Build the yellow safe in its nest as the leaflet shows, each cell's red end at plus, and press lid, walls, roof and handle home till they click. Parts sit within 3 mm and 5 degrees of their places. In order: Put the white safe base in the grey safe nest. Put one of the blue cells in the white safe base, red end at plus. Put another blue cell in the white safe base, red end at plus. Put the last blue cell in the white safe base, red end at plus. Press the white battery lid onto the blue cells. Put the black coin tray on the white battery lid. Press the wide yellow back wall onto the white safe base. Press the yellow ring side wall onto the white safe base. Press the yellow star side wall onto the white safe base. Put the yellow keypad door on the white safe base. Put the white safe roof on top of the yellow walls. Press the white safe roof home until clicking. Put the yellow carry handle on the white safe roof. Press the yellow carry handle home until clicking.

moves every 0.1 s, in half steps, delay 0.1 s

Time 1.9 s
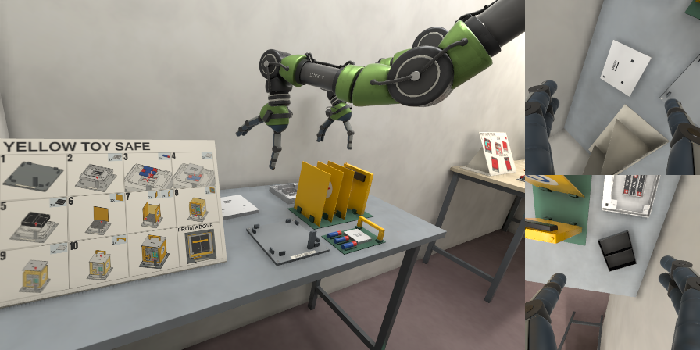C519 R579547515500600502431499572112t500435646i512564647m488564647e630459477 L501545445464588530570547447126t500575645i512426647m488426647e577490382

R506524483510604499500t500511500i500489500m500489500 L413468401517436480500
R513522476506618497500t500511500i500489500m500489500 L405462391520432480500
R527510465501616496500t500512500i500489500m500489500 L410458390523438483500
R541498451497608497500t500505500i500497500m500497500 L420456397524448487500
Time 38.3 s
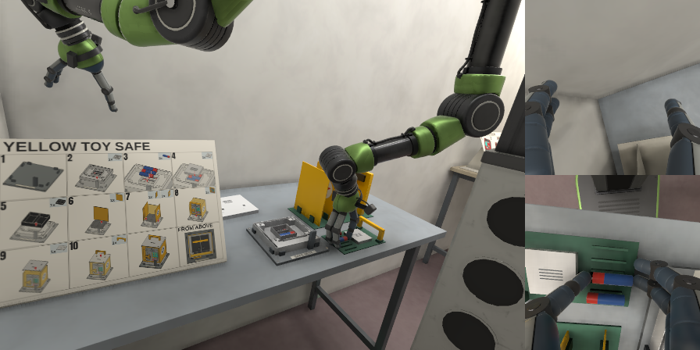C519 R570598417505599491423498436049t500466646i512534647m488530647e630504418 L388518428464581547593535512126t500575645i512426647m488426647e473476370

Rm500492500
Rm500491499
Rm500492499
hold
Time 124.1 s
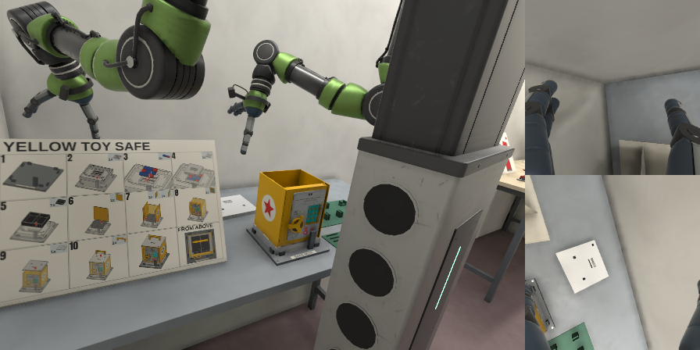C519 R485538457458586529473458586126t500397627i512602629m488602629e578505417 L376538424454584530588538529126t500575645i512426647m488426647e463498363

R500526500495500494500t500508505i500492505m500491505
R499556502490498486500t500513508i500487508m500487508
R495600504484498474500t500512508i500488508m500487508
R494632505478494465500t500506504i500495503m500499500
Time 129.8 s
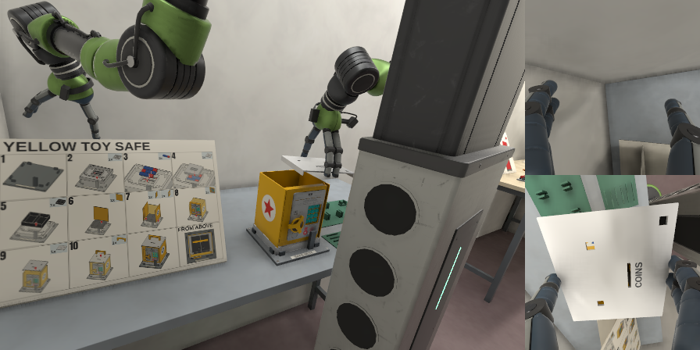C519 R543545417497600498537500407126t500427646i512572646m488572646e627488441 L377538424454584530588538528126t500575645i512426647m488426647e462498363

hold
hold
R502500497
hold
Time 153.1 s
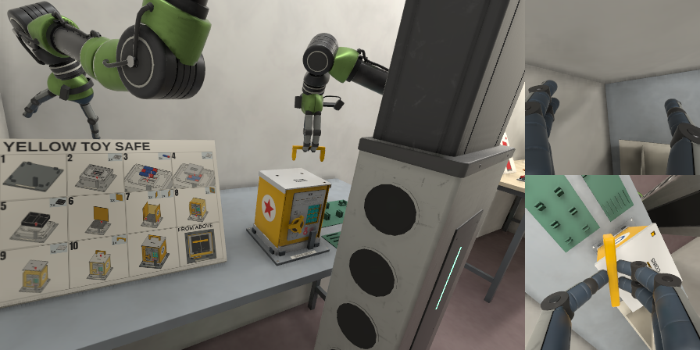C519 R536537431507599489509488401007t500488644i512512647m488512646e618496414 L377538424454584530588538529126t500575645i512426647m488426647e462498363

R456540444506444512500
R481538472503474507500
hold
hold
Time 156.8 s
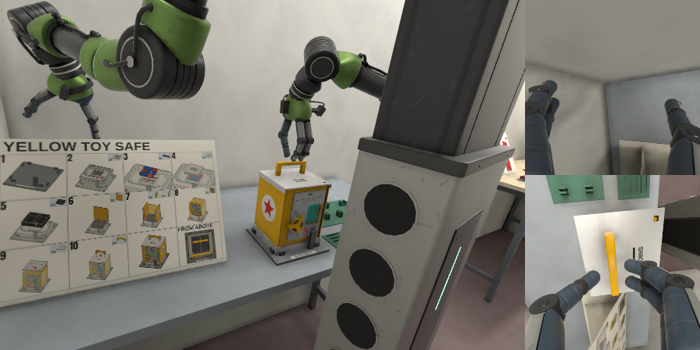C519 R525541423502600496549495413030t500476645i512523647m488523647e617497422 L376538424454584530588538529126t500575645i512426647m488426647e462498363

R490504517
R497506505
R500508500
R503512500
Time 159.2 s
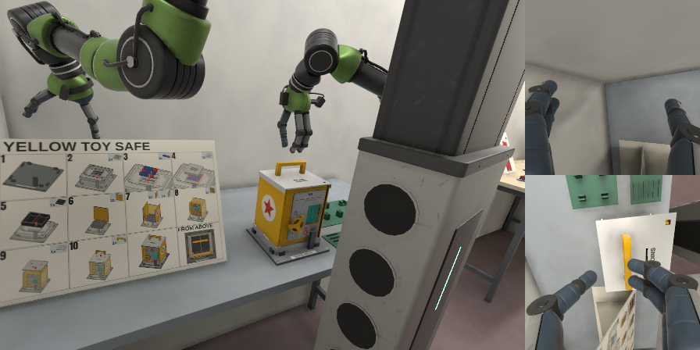C519 R526533428506600503547500412050t500466646i512533647m488533647e614498421 L377538424454584530588538529126t500575645i512426647m488426647e462498363

R550410550515512462500
R543428540513512468500
R530456524508508479500t500499500m500502500
hold
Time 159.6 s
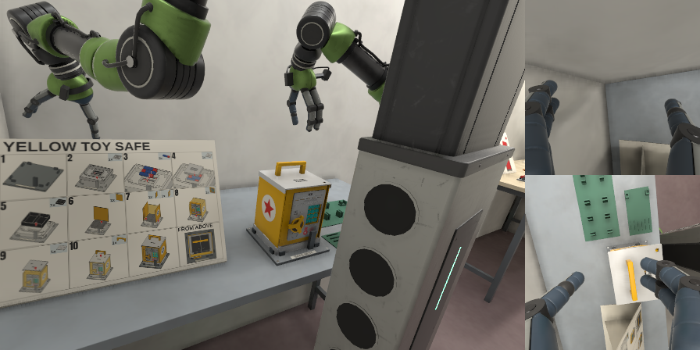C519 R533521435524597509542499409069t500456645i512542647m488542646e607500418 L376538424454584530588538529126t500575645i512426647m488426647e462498363

hold
hold
hold
hold
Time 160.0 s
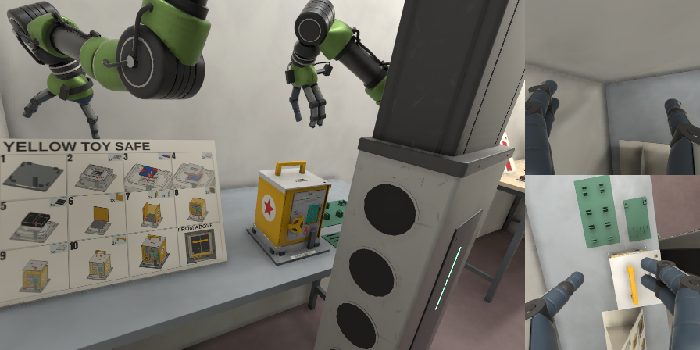C519 R534519436527596510541498409070t500456645i512542647m488543646e605501418 L376538424454584530588538529126t500575645i512426647m488426647e462498363

hold
hold
hold
hold
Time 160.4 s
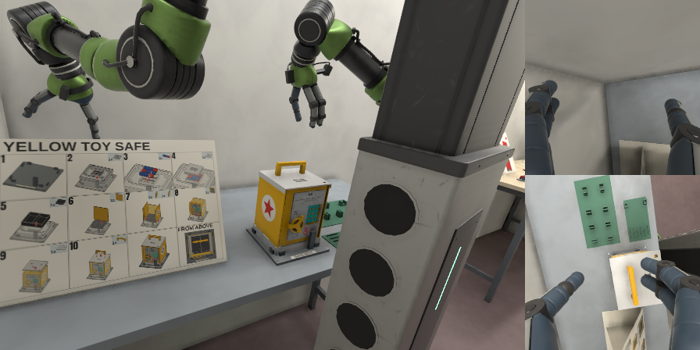C519 R534519436527596510541498409070t500456645i512542647m488543646e605501418 L376538424454584530588538529126t500575645i512426647m488426647e462498363

hold
hold
hold
hold
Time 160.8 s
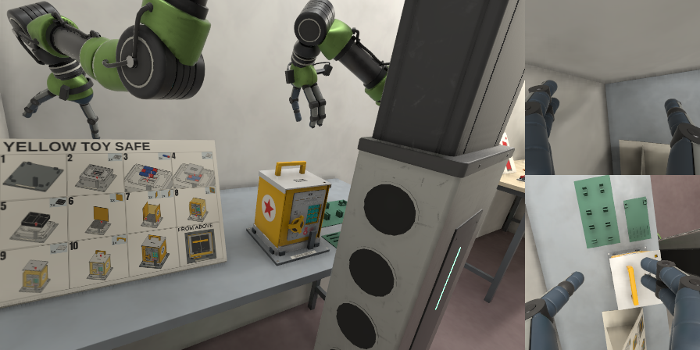C519 R534519436527596510541498409070t500456645i512542647m488543646e605501418 L376538424454584530588538529126t500575645i512426647m488426647e462498363

done
